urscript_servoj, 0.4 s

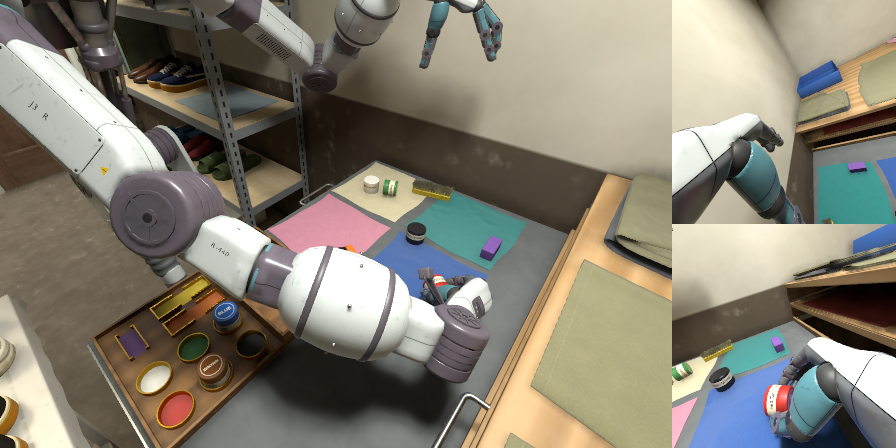R joints 64 3 -39 30 92 -68 -35, 767 91 36, -54 50 -68, 69 73 0, 42, tips 21 25 153, 30 88 155, 6 89 155. L joints 36 44 5 126 32 -96 29, 634 427 420, 17 4 -98, -96 -22 -18, 119, tips 21 14 152, 30 -130 154, 6 -130 154. Torso joints 527. Base. Camera 804 -412 606, -39 66 -64, 87 50 -2
servoj([1.1252, 0.0519, -0.6795, 0.5286, 1.6048, -1.1919, -0.6178]) # right
rq_move(164) # right
set_thumb([0.021, 0.025, 0.153]) # right
set_index([0.030, 0.088, 0.155]) # right
set_middle([0.006, 0.089, 0.155]) # right
servoj([0.6222, 0.7721, 0.0865, 2.1904, 0.5623, -1.6811, 0.5051]) # left
rq_move(0) # left
set_thumb([0.021, 0.014, 0.152]) # left
set_index([0.030, -0.130, 0.154]) # left
set_middle([0.006, -0.130, 0.154]) # left
set_torso([0.527])
set_base([0.000, 0.000, 0.0000])

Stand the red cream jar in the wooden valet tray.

servoj([1.0784, 0.1288, -0.6969, 0.7622, 1.5752, -1.1976, -0.4593]) # right
rq_move(196) # right
set_thumb([0.023, 0.043, 0.150]) # right
set_index([0.030, 0.077, 0.153]) # right
set_middle([0.006, 0.083, 0.153]) # right
servoj([0.6220, 0.7722, 0.0869, 2.1921, 0.5624, -1.6821, 0.5056]) # left
set_base([0.000, 0.000, -0.0003])
